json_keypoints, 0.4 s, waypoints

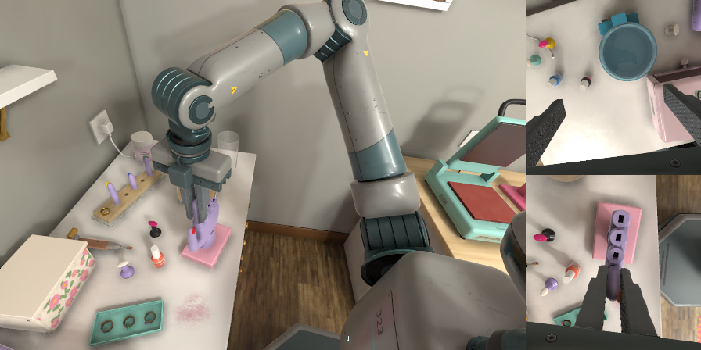R 478 -197 176, 0 0 -100, -99 14 0, 15. L 615 389 269, 0 0 -100, 0 -100 0, 128. Base. Camera 326 99 593, 7 -74 -67, -97 -20 12
{"right": {"points": [477.7, -197.0, 295.9, 495.7, -199.7, 176.0, 460.8, -194.8, 175.8]}, "left": {"points": [615.4, 389.3, 388.8, 615.0, 315.1, 268.9, 615.0, 463.1, 268.7]}, "base": [0.0, 0.0, 0.000]}

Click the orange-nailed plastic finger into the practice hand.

{"right": {"points": [477.9, -197.0, 300.2, 507.1, -201.2, 180.3, 449.4, -193.1, 180.1]}, "left": {"points": [614.6, 389.4, 389.2, 614.5, 315.2, 269.3, 614.4, 463.2, 269.1]}, "base": [0.0, -0.1, 0.000]}
